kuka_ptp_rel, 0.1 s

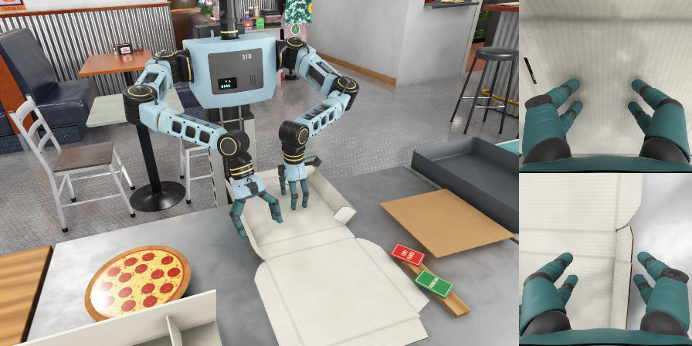R joints 82 28 -97 76 -109 57 -36, 623 -106 66, 38 13 -91, 4 -99 -12, 87, tips 18 -52 131, 19 51 131, -19 51 131, -19 -51 132. L joints 66 22 -83 85 -112 85 60, 478 59 17, 0 0 -100, 100 -4 0, 69, tips 18 43 131, 19 -43 131, -19 -43 131, -19 43 131. Torso joints 688. Base. Camera 1296 -306 622, -83 26 -50, 32 95 -5

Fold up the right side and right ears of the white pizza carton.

R: PTP_REL {A1 -0.92, A2 -4.21, A3 -0.53, A4 -6.59, A5 -1.20, A6 -1.14, A7 -0.53}
R: GRIP(92.2)
R: SET_thumb({thumb_x 0.0, thumb_y -1.1, thumb_z 0.0})
R: SET_index({index_x 0.0, index_y 1.0, index_z 0.0})
R: SET_middle({middle_x 0.0, middle_y 1.3, middle_z 0.1})
R: SET_ring({ring_x 0.0, ring_y -1.5, ring_z 0.0})
L: GRIP(70.3)
L: SET_middle({middle_x 0.0, middle_y -1.1, middle_z 0.2})
